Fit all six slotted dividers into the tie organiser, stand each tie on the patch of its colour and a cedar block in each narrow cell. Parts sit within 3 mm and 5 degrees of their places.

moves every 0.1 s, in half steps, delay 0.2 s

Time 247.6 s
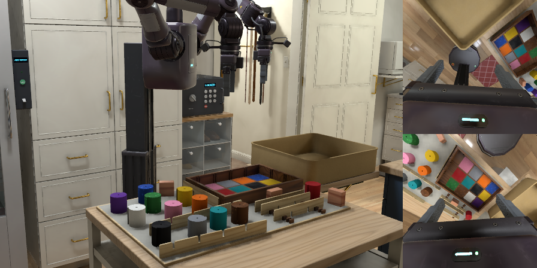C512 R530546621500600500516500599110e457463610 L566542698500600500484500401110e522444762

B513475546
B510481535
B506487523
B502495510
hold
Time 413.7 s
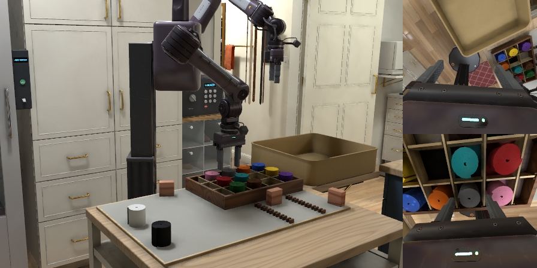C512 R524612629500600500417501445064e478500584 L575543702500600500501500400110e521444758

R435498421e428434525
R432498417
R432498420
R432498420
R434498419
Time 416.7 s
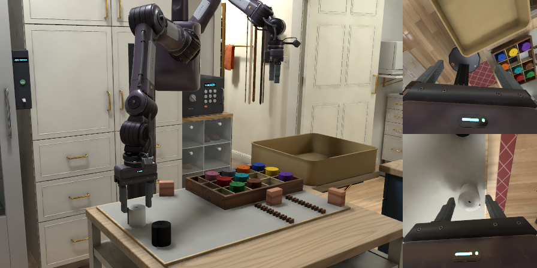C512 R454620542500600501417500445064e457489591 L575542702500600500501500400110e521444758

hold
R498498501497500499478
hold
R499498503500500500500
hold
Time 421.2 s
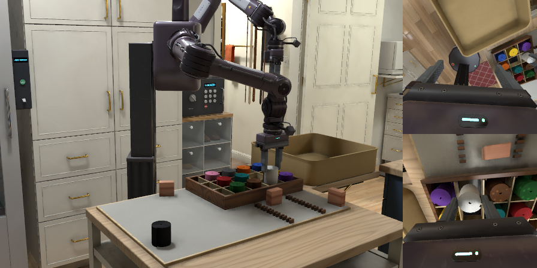C512 R560613611500600500417500445051e496518586 L575542702500600500501500400110e521444758

R498520501
R498508501
hold
R497500502
hold
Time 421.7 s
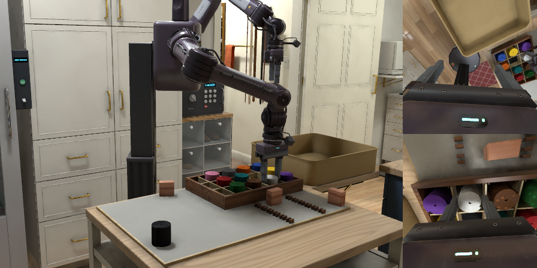C512 R560618611500600500417500445051e497520586 L575542702500600500501500400110e521444758

R497500502500500500513
hold
hold
hold
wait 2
R498494504
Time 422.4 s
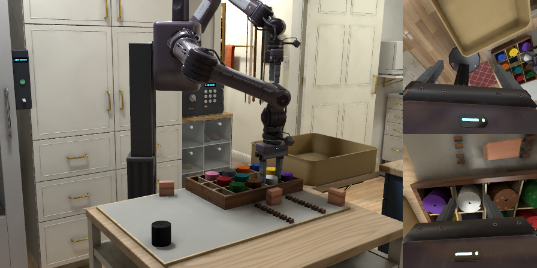C512 R560619611500600500417500445064e497520586 L575543702500600500501500400110e521444758

R498476504
R496460498
R478462476
R455472453
R439484435
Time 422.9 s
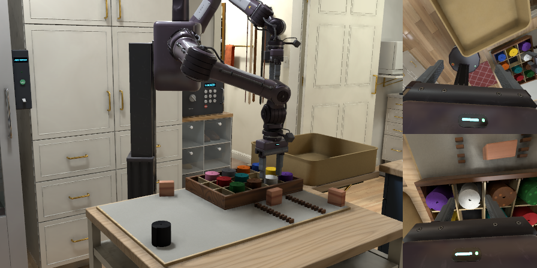C512 R558612609500600500417500445064e494516585 L575543702500600500501500400110e520444758

R432494427
R431498426
R432498425
R433496426e464454507
R431496426
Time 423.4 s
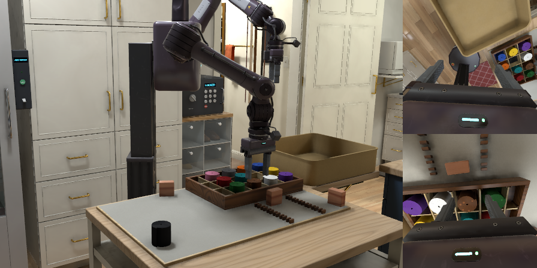C512 R542611591500600500417500445064e480497585 L575542702500600500501500400110e521444758

R431498426
R430498424
R432498425
R431498426
R431498426
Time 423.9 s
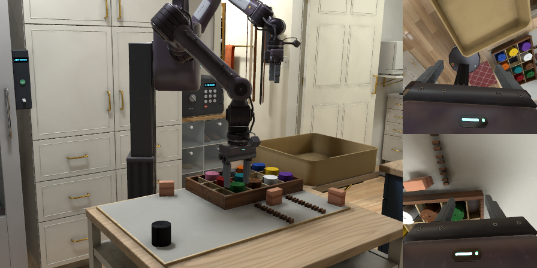C512 R524611569500600500417500445064e473487587 L575542702500600500501500400110e521444758

R431498426
R431496426
R432496425
R432498425
R432498427
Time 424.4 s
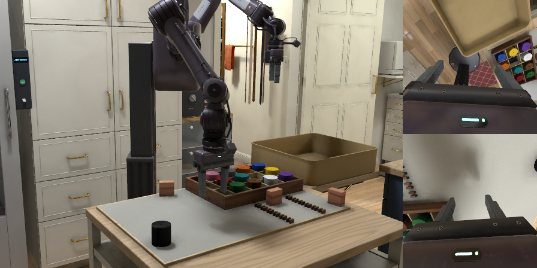C512 R505611548500600500417500445064e472484588 L575542702500600500501500400110e521444758

R432498427
R432498427
R437498431
R443496437
R450496449
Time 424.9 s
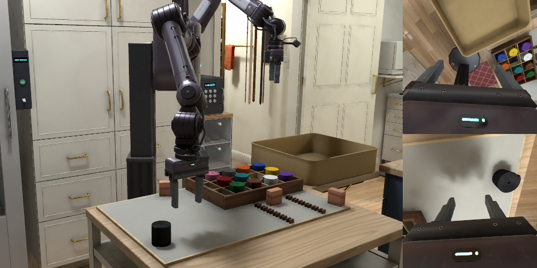C512 R486611526500600501416500445064e475491586 L575542702500600500501500400110e521444759

R458500458
R469508470
R482514483
R491508494
hold
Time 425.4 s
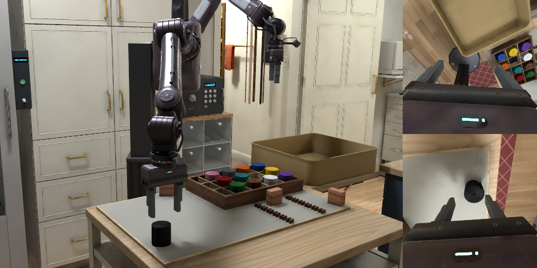C512 R475612514500600501416500445064e477501584 L575542702500600500501500400110e521444759

hold
hold
R498498504
hold
R499506503
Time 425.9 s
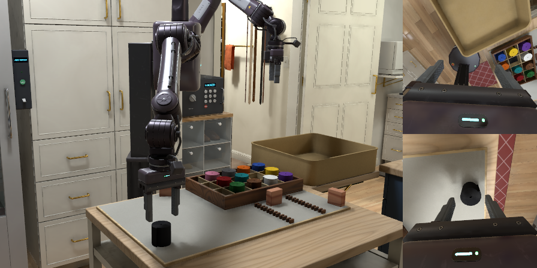C512 R475613513500600500416500445064e477501584 L575542702500600500501500400110e521444759

R497520502
R495530503
R498528504
R502516506
hold
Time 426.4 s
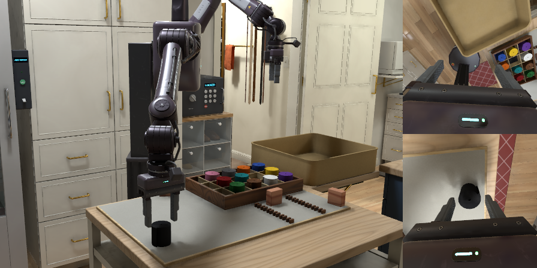C512 R474620513500600500416500445064e479508584 L575542702500600500501500400110e521444759

R497494507
hold
hold
hold
R499496506500498500478
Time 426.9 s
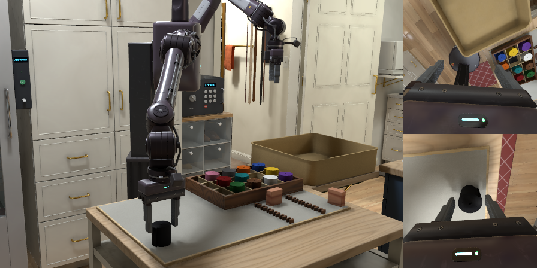C512 R474620513500600500416500445064e480509584 L575542702500600500501500400110e521444759

hold
hold
hold
hold
hold
R497494507
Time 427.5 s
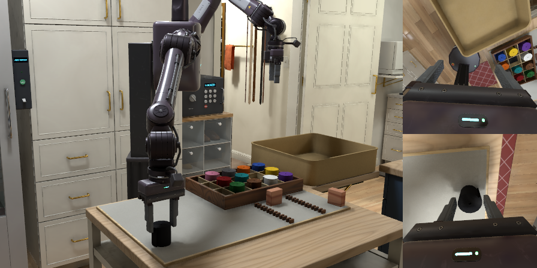C512 R474620513500600500417500444051e480509584 L575543702500600500501500400110e521444759

R496484505500502500500
R499470506
R500464507
R507450515
R516436525499500498500
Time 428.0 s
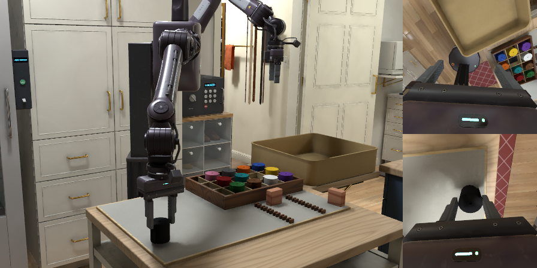C512 R474616513500600500416500445051e478504584 L575542702500600500501500400110e521444759

R526434540
R542450561
R553470578
R556486587
R556496587
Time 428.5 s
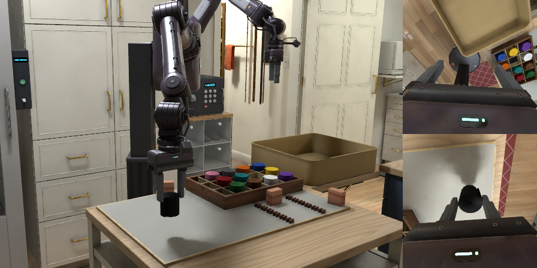C512 R483602526500600499417499445051e474482589 L575542702500600500501500400110e521444759

R555498586
R556498587
R555498588
R555500588e493492504
R555500586
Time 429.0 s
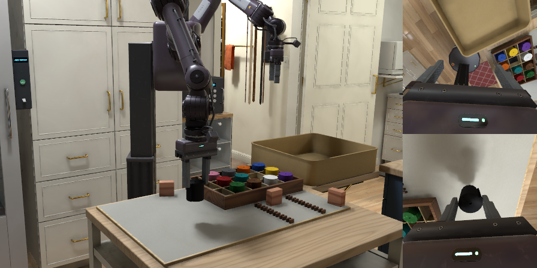C512 R499602550500600499417499445051e472473593 L575542702500600500501500400110e521444758

R555498586
R554498587
R555498586
R556500587
R555500588
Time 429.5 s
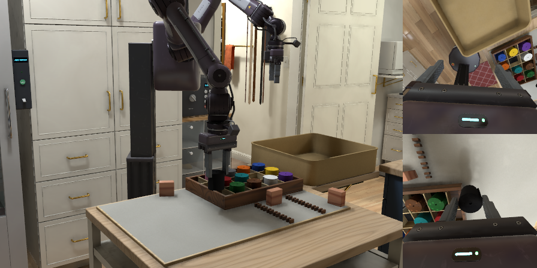C512 R517602576500600499417499445051e472472593 L575543702500600500501500400110e521444758

R555498588
R554498587
R554500587
R555500586
R555498586
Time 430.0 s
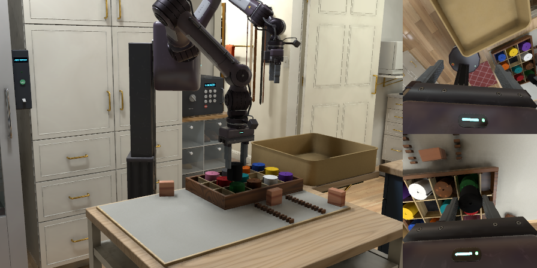C512 R533602600500600499417500445051e477481588 L575542702500600500501500400110e521444758

R553500585
R548502578
R543506570
R535512558
R525516546
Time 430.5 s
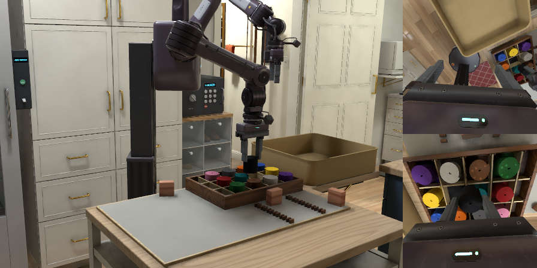C512 R547603621500600499417500445051e487506584 L575543702500600500501500400110e521444758

R514520529500500500500
R508518516e518524505
Re509512503
R499500503
hold
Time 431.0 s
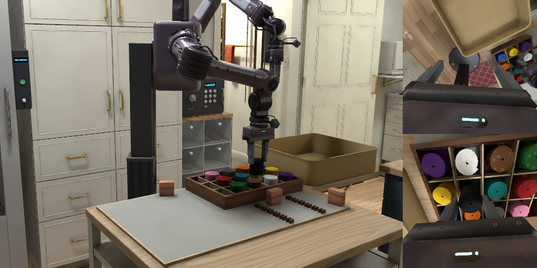C512 R551607626500600499417500445051e493519586 L575543702500600500501500400110e521444758

hold
R496514500
R496530500
R496538500
R496540500
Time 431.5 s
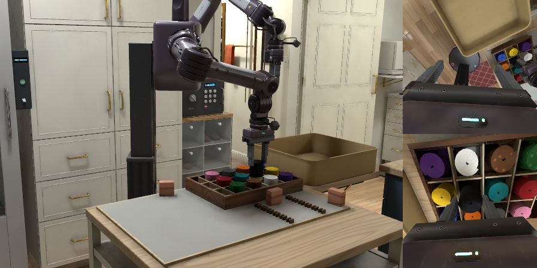C512 R550611626500600500417500445051e493520586 L575542702500600500501500400110e521444758

R497534502
R498522504
R497508502
hold
hold
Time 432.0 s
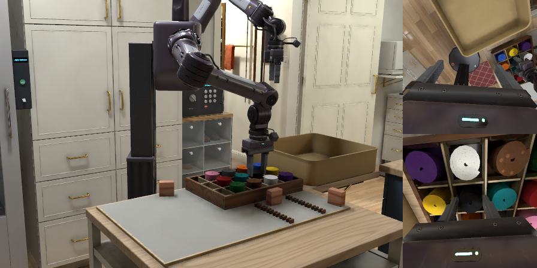C512 R550618626500600499417500445051e493524587 L575542702500600500501500400110e521444758

hold
R498498501
hold
hold
hold
R498498501500500500513
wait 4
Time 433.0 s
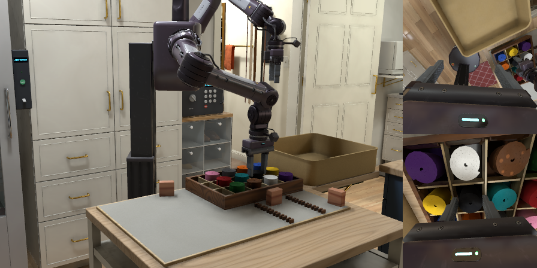C512 R550618625500600500417500445051e493523587 L575542702500600500501500400110e521444758

hold
R499492503
R501478502
R513466491500498500500
R538468473500496500500
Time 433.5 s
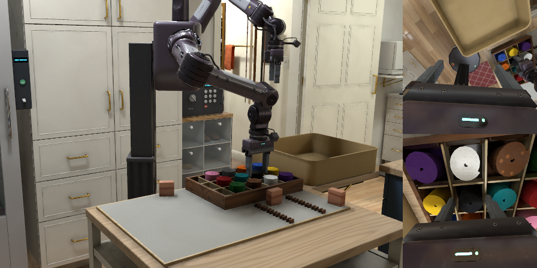C512 R551616625500600500417500445064e493523586 L575542702500600500501500400110e521444758

R559476459500496500500
R573486451500496500500e541514512
R578490447500494500500e549508513
R580492446500494500500e557508518
R576498448500494500500e561502520
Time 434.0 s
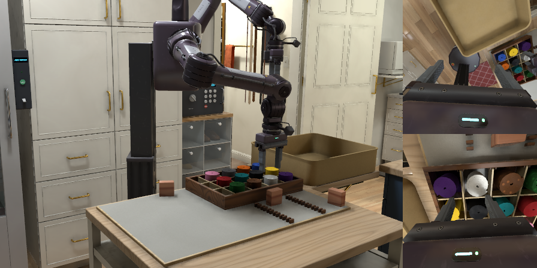C512 R565611615500600500419500442064e501525589 L575542702500600500501500400110e521444758

R578498447499494498500e565492523
R577496446499494498500e569496529
R578494445499494498500e573502539
R575498447499496498500
R569502453499496498500
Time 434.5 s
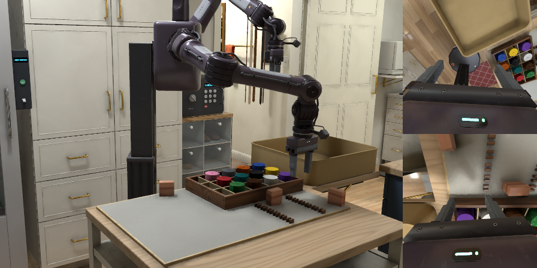C512 R588611600499600501422500437064e519524596 L575542702500600500501500400110e520443758

R557502463497496499500
R539500475
R524504485
R517504486
R517498486498500497500
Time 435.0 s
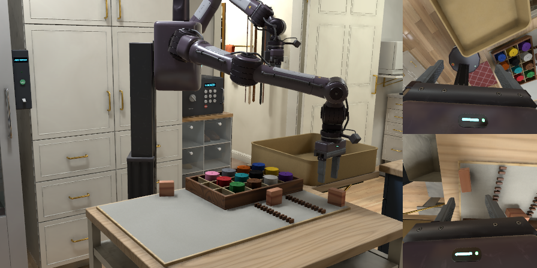C512 R604611589499600500424500435064e538524611 L575543702500600500501500400110e520443759

R515496493497498495500
R502498496e518500529 Le506506494
R498498497501500502500e510492520
R494504499e506494513
R486512500e504504507
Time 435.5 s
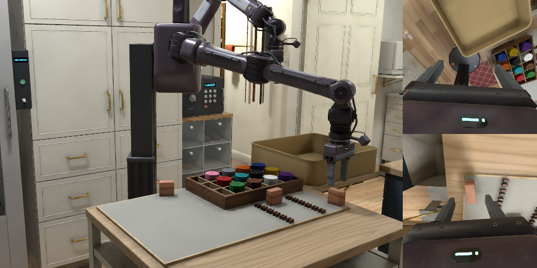C512 R611611585503600499425502434064e547522623 L575542702500600500501500400110e520443759

R483504499e504502502
Re500502500
hold
hold
hold
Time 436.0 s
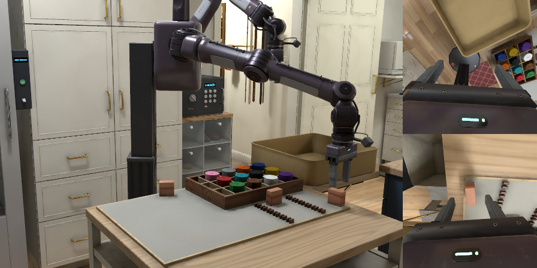C512 R610613584500600500425500434064e547522623 L575543702500600500501500400110e520443758

hold
R488510508498498501500
R485524510498496501500
R487526509
R492520505500498500500
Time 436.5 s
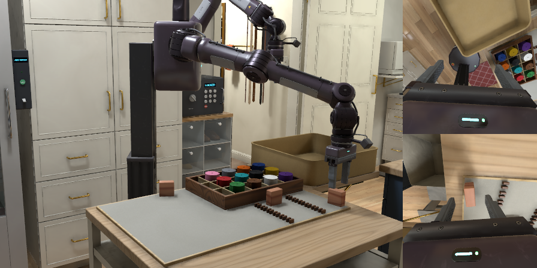C512 R609616585500600500426499433064e546523623 L575542702500600500501500400110e520443759

R492510505
hold
hold
hold
R493496504
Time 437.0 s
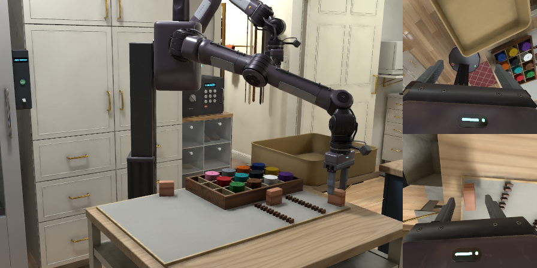C512 R609620585499600500427499432064e547526624 L575542702500600500501500400110e520443759

R493496504499500498460
R492496505500500500460
R492496505500500500460
hold
hold
R492496505500500500467
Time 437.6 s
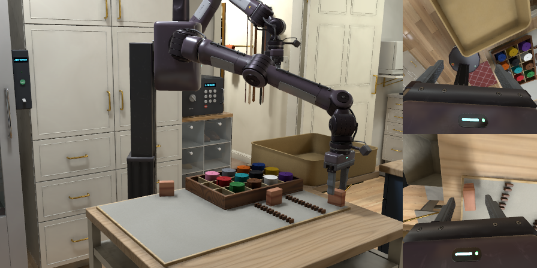C512 R609620585499600500427499432056e547526624 L575542702500600500501500400110e520443758

hold
hold
R493492504
R493474504e496476483
R489454505500502500490e487450461
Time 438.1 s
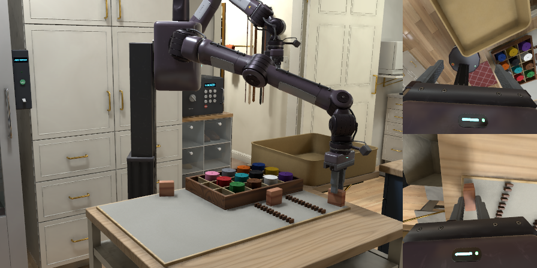C512 R609620585499600500427499432023e547526624 L575542702500600500501500400110e520443758

R472438508
R457432514
R436442520
R419460526501502502500
R411472529500504500500
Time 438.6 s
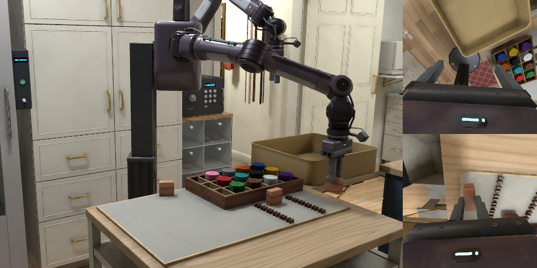C512 R604606586500600499426499433023e533509603 L575542702500600500501500400110e520443759

R405484530
R399492532503504501500
R397496533
R396498531501504502500
R398498530501504502500
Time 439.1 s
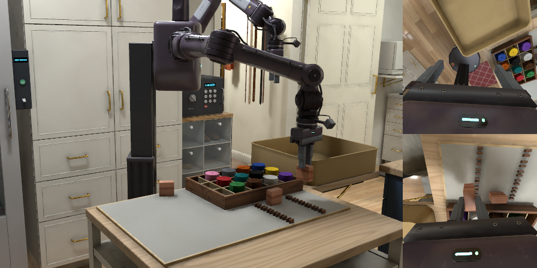C512 R575601594501600499424500435023e506507587 L575542702500600500501500400110e521443759

R397500528501504502500
R397500528501504502500
R398498530501506502500
R400498529500506500500
R399498527500504500500e410510513
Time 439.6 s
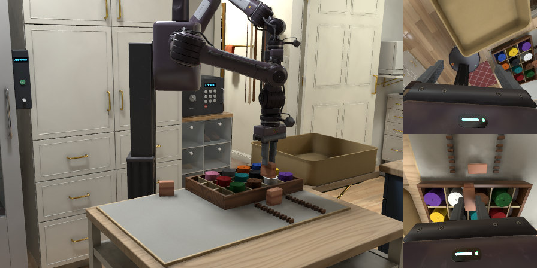C512 R547601601500600500421500439023e480508584 L575542702500600500501500400110e521444758

R400498529500504500500e412496514
R401498531500504500500e420472520
R397500528501504502500e419460529
R405500526
R411502524500502500500
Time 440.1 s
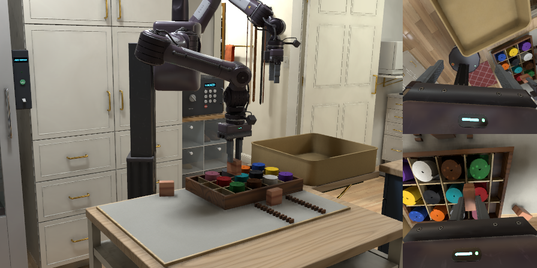C512 R522601608500600499418500442023e454504590 L575542702500600500501500400110e521443758

R421506522500504500500
R433512517e446486537
R449518514
R469522511500502500500
R483516506
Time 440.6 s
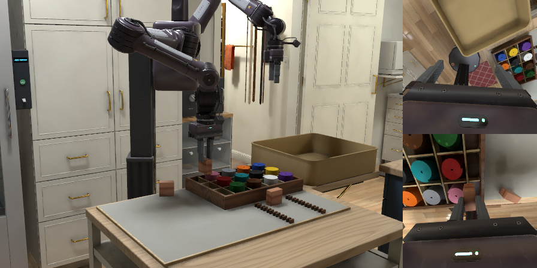C512 R501603613500600500417500444023e437498600 L575542702500600500501500400110e521444758

R492506503
hold
hold
hold
R502514499
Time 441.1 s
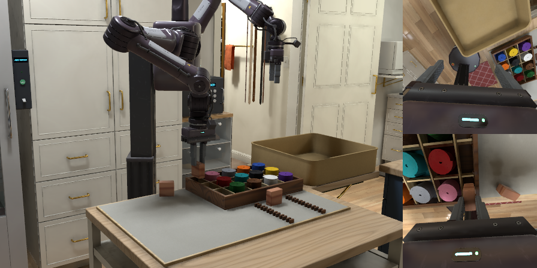C512 R498606614500600500416499445023e436497601 L575543702500600500501500400110e521444758

R505530497502500499500
R503540498e518520484
R500542500
R498534501
R497522502
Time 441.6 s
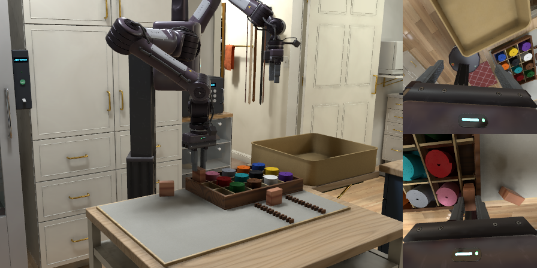C512 R499614614500600501416500445023e440501597 L575542702500600500501500400110e521443758

R497510502
R497502502499500498500
hold
hold
R498500501500500500511
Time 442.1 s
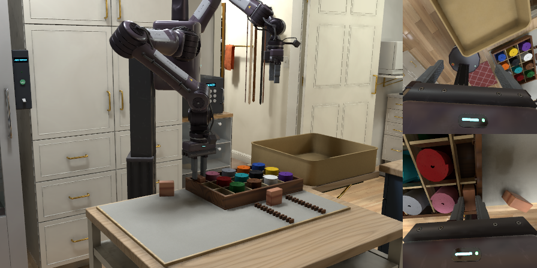C512 R498618614501600500416500445023e442502596 L575542702500600500501500400110e521443758

hold
hold
hold
hold
hold
